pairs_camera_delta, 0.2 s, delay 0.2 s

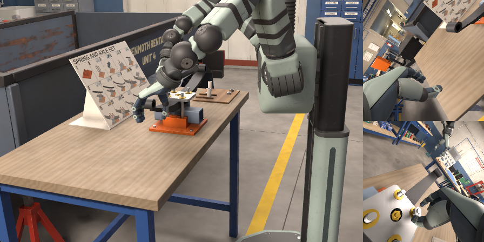R -51 -113 1614, 2 95 31, -31 30 -90, 16, tips 13 19 105, 13 59 105, 5 36 61, -8 34 54. L -74 -8 1181, 3 94 34, 94 9 -34, 40, tips 37 -22 103, 17 -75 105, 6 -75 107, -11 -74 102. Base. Camera 1388, -3 -94 -34

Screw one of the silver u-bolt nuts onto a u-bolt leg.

R: position x=-1 y=+5 z=+2 rotation rx=-1.7 ry=-51.1 rz=-18.7 grip=-1 thumb thumb_x=+0 thumb_y=+0 thumb_z=+0 index index_x=+0 index_y=+0 index_z=+0 middle middle_x=+0 middle_y=+0 middle_z=+2 ring ring_x=+0 ring_y=+0 ring_z=+0 | L: position x=+0 y=+1 z=+0 rotation rx=+0.1 ry=+0.0 rz=+0.1 grip=-1 thumb thumb_x=+0 thumb_y=+0 thumb_z=+0 index index_x=+0 index_y=+1 index_z=+0 middle middle_x=+0 middle_y=+1 middle_z=+0 ring ring_x=+0 ring_y=-1 ring_z=+0 | base forward=+0 left=+0 turn_left=+0.0
